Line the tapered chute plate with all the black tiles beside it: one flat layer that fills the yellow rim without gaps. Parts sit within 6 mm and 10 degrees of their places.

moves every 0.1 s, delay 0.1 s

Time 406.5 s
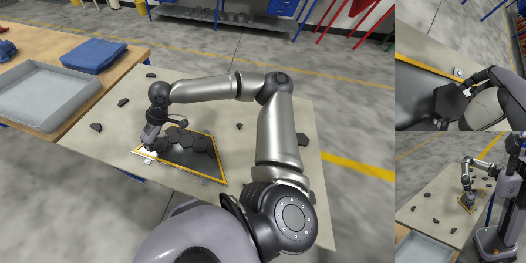C558 R465610303512599509425515435033t512507604i512569605m505537553r492536547e549561318 E479558

R500503504t500504500i500496500e500502500
Rt500499500i500501500e500501500
Rt500498500i499502500
Rt500497500i500503500
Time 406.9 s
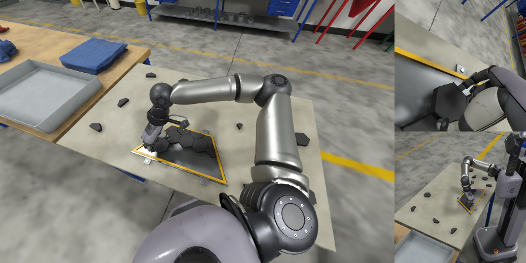C558 R465611304512599509425515435036t512506604i512571606m505537553r492536547e549561318 E479558

Rt500496500i500504500
Ri500504500m500499504r500499504
Rm500500505r500498505
Rm500500506r500498506
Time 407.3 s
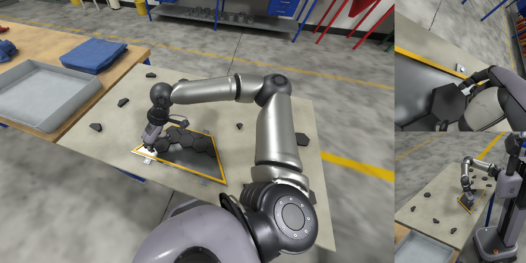C558 R465611304512599509425515435041t512502604i512575606m505537555r492535549e549561318 E479558

Rt501500500i501501500m500500505r500499504
Rm500500504r500500503
Rm500500503r500500502
hold
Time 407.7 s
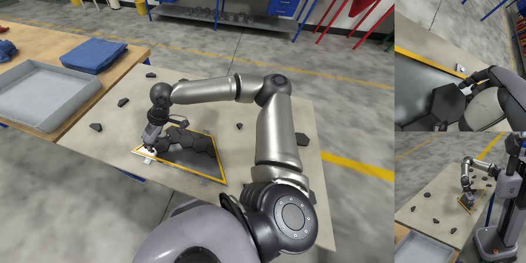C558 R465611304512599509425515435042t513502604i513576606m505537561r492534555e549561318 E479558

hold
R499491499t500498500i500502500
R500485501500501500500
R501482511500506500500
R504485525499512501500
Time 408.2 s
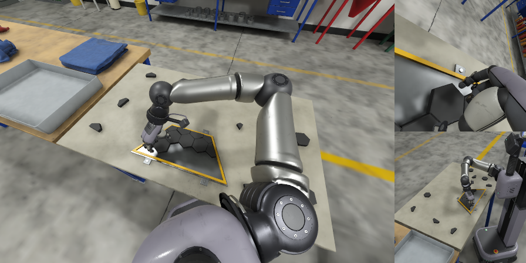C558 R465609304512599509425515436045t513500604i513578606m505537562r492534555e550560318 E479558

R507489547499523502500
R511492566499532503500e521503495
R513493579499538503500e520504495
R515495584499540504500e515503496
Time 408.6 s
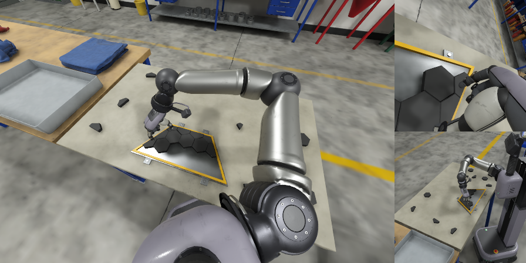C558 R467606319512599505411513456045t513500604i513578606m505537562r492534555e555560316 E479558

R516496586500541504500e510502497
R516497586500542504500e504501499
R516499586501542504500e498501501
R515501586501542504500e490501504
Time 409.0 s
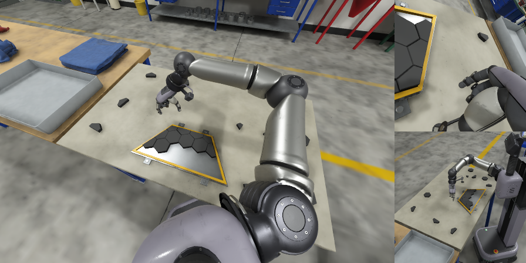C558 R472604346508600499400508499045t513500604i513578606m505537562r492534555e557560316 E479558

R515503586502542503500e484500505
R515504585502542503500e478503507
R515506585503542503500
R515507583504541503500
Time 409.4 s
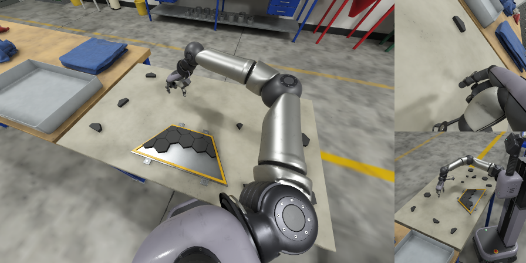C558 R477605373504600497410505543045t513500604i513578606m505537562r492534555e551561317 E479558

R513507573504536502500
R510505559504529502500
R506503537503519501500
hold
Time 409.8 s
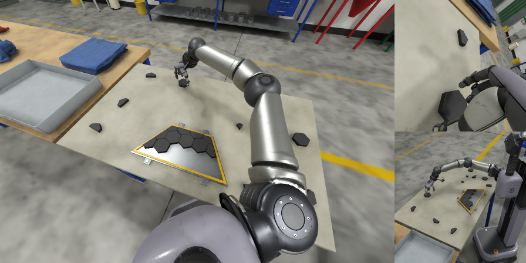C558 R481608396500600499432501574045t513500604i513578606m505537562r492534555e540563319 E479558

R500499507
hold
hold
hold
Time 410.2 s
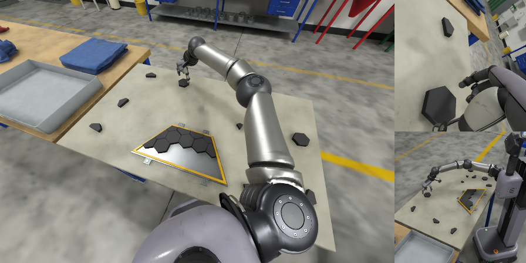C558 R482608399500600500437500578045t513500604i513578606m505537562r492534555e538563320 E479558

R498509499500501500500
R498517499500502500500t500505500i500497500
R498520499i500496500
R499516499t500505500
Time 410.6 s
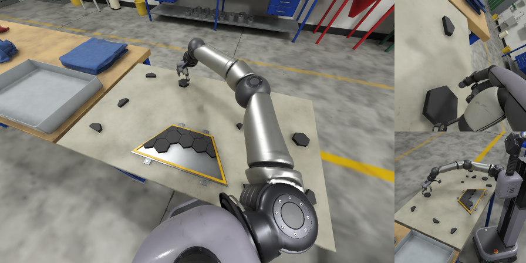C558 R481611399500600500438500578042t513502604i513577606m505537562r492534555e537565320 E479558

Rt500505500i500496500
Ri500496500
R499501498t500501500i500496500
Rt500498500i500496500
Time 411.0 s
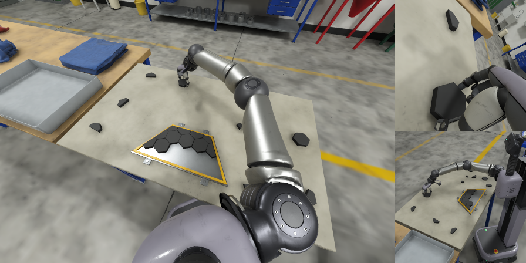C558 R481614400500600500438500579036t513506604i513572606m505537562r492534555e537566320 E479558

Rt500505500
Rt500512500i500490500m500500498r500500498
Rt501517499i501486499m500500497
Ri501486499r500500497
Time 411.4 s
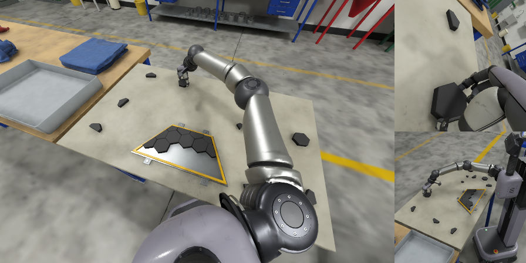C558 R481615399500600500438500579034t512507605i513570606m505537560r492534554e537566320 E479558

Rt501516498i501484498m500500497
Rr500500498
R499498499m500500497r500500498
R500491499r500500498
R500483497500499500500
R499474486500494499500m500500498r500500498
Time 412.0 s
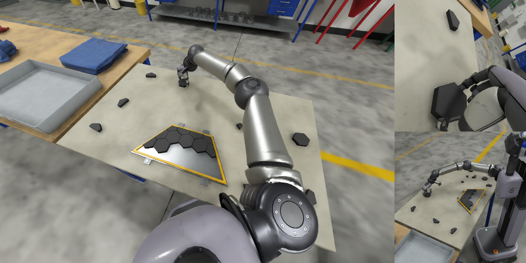C558 R481614399500600500438500579033t513508604i512570605m506537556r492534550e538565320 E479558

R498470471500487499500e526486496
R498474449499477498500e541487493
R498481430498468498500m500501498r500501499e550492490
R497487416497462497500
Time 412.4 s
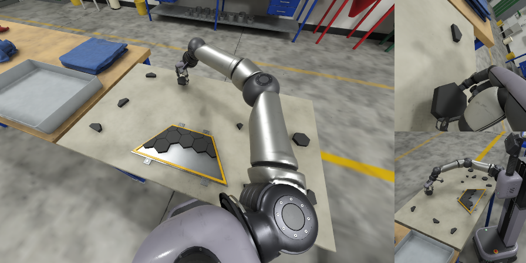C558 R481606390501600499427501568033t513508604i512570605m506537555r492534549e548560318 E479558

R497491409498459497500
R497493406498458496500
R497495406498457496500r500501499e531501488
R497497406498457496500e524503490
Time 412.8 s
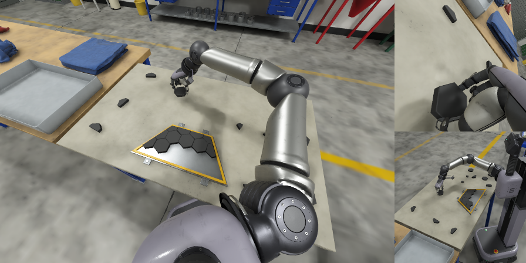C558 R480604362506600499405506531034t513508604i512570605m506538553r492535548e561559314 E479558

R497499406499457495500e519504492
R497501405499457495500
R497503405500457495500
R497505405500457496500
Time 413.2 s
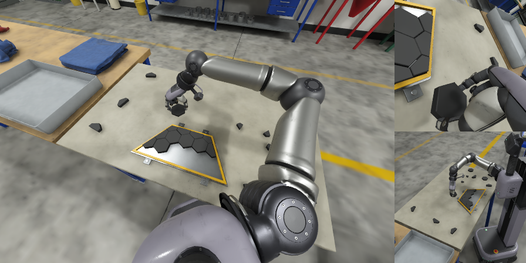C558 R479603334510599503402511485034t513508604i512570605m506538553r492536547e566560312 E479558

R497506408500458496500e494500503
R498506418500463496500
R498505433500470497500
R499503456500480498500
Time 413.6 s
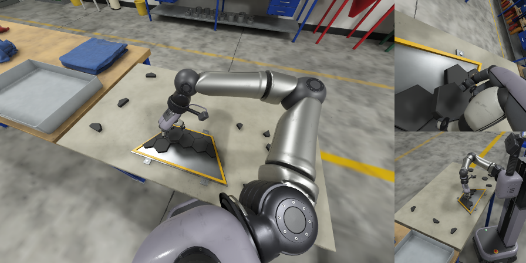C558 R479605306512599509417515446034t513508604i512570605m506538553r492536547e564559313 E479558

hold
hold
Rt500516498
R499500498
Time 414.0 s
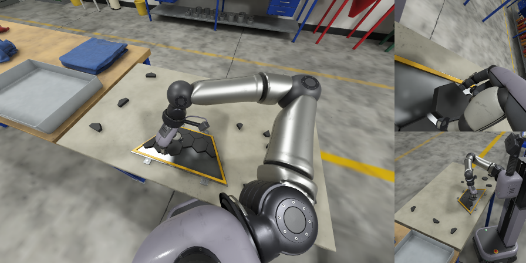C558 R479606299512599511425516436034t513508604i512570605m506538553r492536547e563558313 E479558

hold
hold
hold
R499505499
R499510499
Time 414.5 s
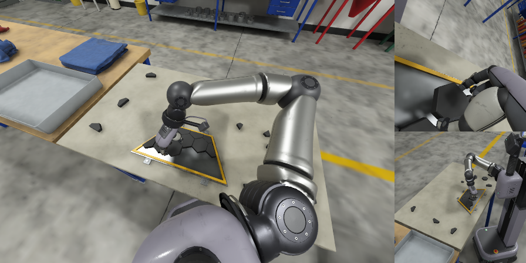C558 R479606298512599510425516435034t512508604i512570605m506538553r492536547e562559313 E479558

R499514499
R499513499
R499509501
R499506503t500512499i502488499
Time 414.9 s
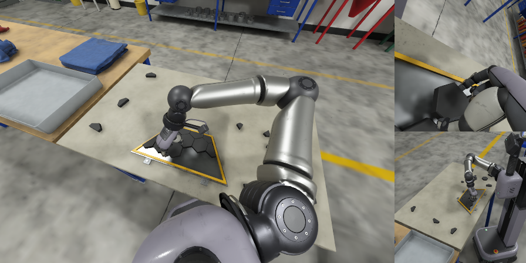C558 R479610298512599510425516435034t512508604i512570605m506538553r492536547e562560314 E479558

Rt500504500i501496500
R499501502t500499500i500501500
Rt500498500i499502500
Rt500497500i499503500
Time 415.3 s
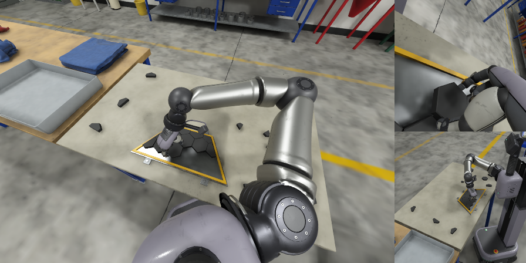C558 R478611299512599510425516435036t512506604i513572606m506538553r492536547e562560314 E479558

Rt500496500i499504500
Rt500496500i500504500m500499504r500499504
Rm500500505r500498505
R499498500t501497500i501503500m500500505r500498506
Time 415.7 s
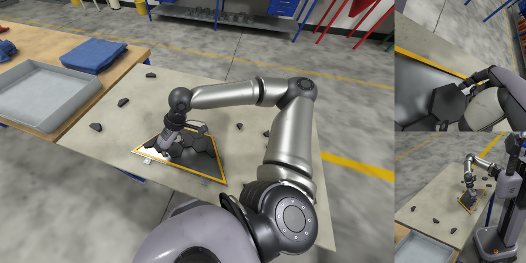C558 R478611299512599510425516435041t512502604i512576606m506537555r492535549e562560314 E479558

R499494499m500500505r500499505
R499488499m500499504
R499484499m500499503
R499483499
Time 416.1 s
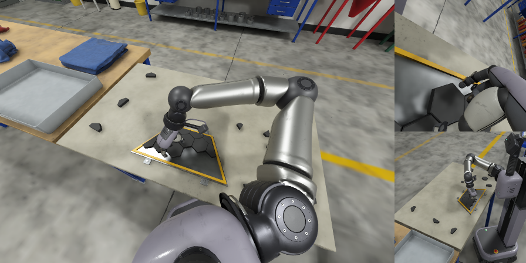C558 R478609299512599510425516435045t513500604i513578606m506537561r492533555e562559313 E479558

R499487499m500500501e501499500
hold
hold
hold
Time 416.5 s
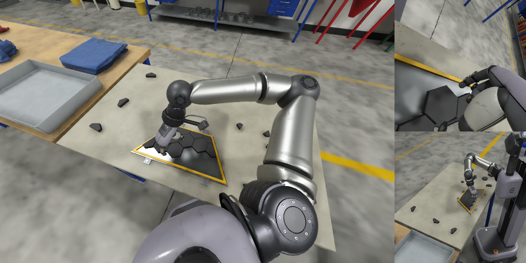C558 R478606299512599510425516435045t513500604i513578606m506536562r492534555e562559313 E479558

hold
B500500499
B496500492
B489499480
B480498465
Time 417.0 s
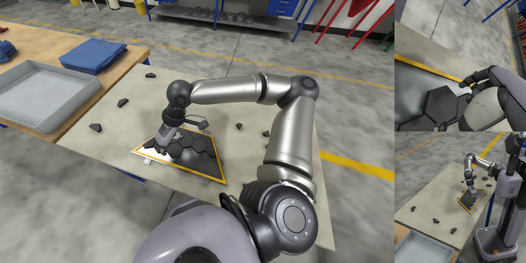C558 R479606299512599510425516435045t513500604i513578606m505537562r492534555e564559311 E479558

B473498451
R501499498 B467498440
B463498433
B460498428
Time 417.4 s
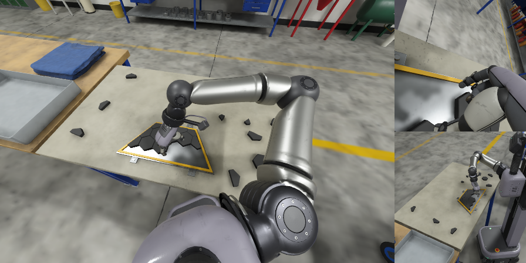C558 R478606299512599510425516435045t513500604i513578606m505537562r492534555e566559310 E479558

B460498426
B461498428
B463498433
B468498442
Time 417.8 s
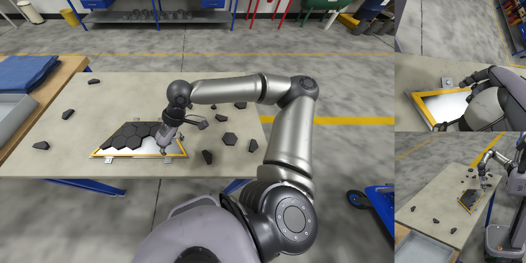C558 R478606300512599510425516435045t513500604i513578606m505537562r492534555e565559310 E479558

B474499453
B482499466
B490499480
hold
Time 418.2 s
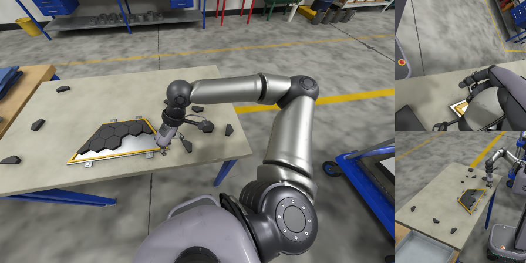C558 R478606300512599511425516435045t513500604i513578606m506537562r492534555e562559314 E479558

hold
hold
hold
hold
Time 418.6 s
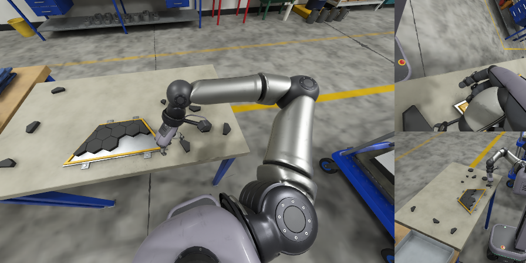C558 R478606299512599510425516435045t513500604i513578606m506537562r492534555e562559313 E479558

hold
hold
R508498508499500501500
R518496518498500502500
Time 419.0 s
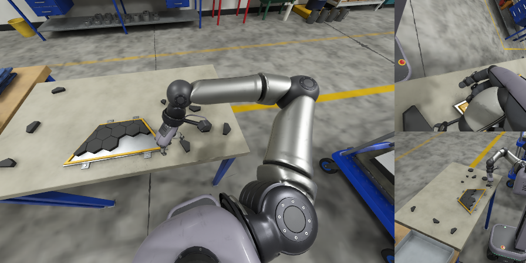C558 R479606300512599510425516435045t513500604i513578606m505537562r492534555e563559313 E479558

R534494535497500504500
R548495548495500505500
R556499557494501507500
R559505558494501507500
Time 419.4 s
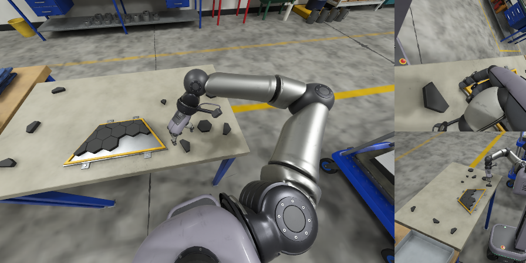C558 R491605313507600505424508435045t513500604i513578606m505537562r492534555e575563307 E479558

R553510552495501506500
R543512542496500504500e518514487
R528509527498500503500
hold
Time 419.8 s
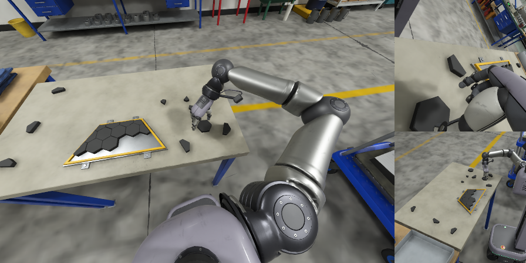C558 R506608327500600500424500435045t513500604i513578606m506537562r492534555e581568302 E479558

R505501505500500500500
hold
hold
hold
R500509499500503500500
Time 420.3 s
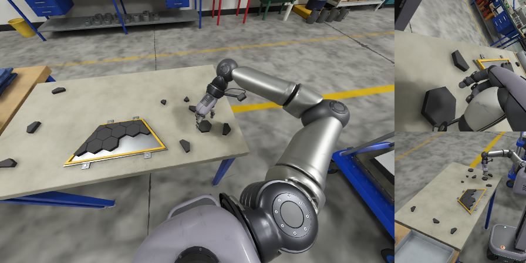C558 R507609329500600500424500435045t513500604i513578606m505537562r492534555e582568302 E479558

R500518499500505500500t500505500i500497500
R500521499t500506500i500496500
R500516499
R499509499t500505500i500496500
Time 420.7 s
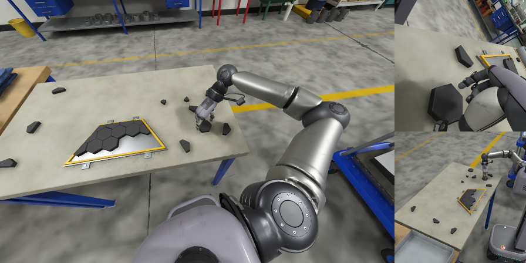C558 R508614329500600500421500438038t513505604i513575606m506537562r492534555e583570301 E479558

Rt500505500i500496500
Ri500496500
Rt500500501i500499500
Rt500506500i500494500m500500499
Rt501512499i501488499m500500497r500500498
Rt501516498i501485499
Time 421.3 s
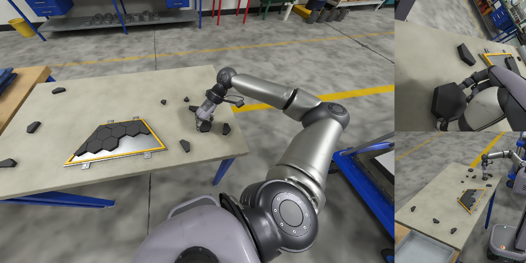C558 R507615329500600500421500439033t513508605i513571605m506537560r492534554e583570301 E479558

Rm500500497r500500497
Rt501517498i501483498m500500497
Rr500500498
R499498499m500500497r500500498
R499492499r500500498
R498484499500501500500
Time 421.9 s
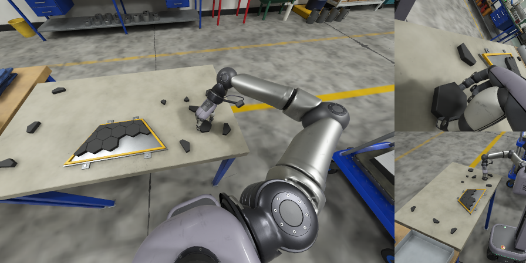C558 R507615329500600500421500439032t513509604i512571605m506537556r492534550e583570301 E479558

R488476496500502500500m500500498r500500498
R475472493500505501500
R455474488499508502500
R438481484498511503500m500501499r500501499
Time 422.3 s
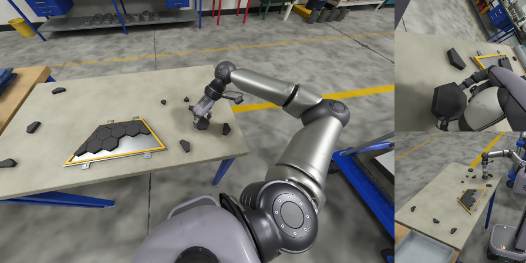C558 R501607327499600500418499442033t513509604i512571605m506537554r492534549e580567303 E479558

R426487480498513504500e466493524
R421492479498514504500
R419494478498514505500
R418497478498515505500t500517498m500500499r500501499
